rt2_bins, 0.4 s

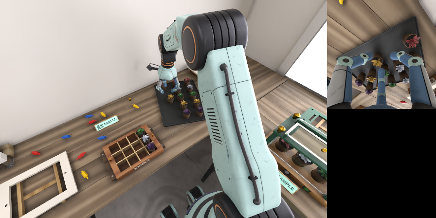R 539 -154 87, 0 2 -100, 22 -98 -2, 47, tips 0 -32 146, 27 16 147, -27 16 146. Base. Camera 39 170 657, 53 -33 -78, -52 -85 0

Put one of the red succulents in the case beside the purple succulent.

0 163 69 128 129 129 137 171 128 128 128 128 128 128 128 128 128 128 128 128
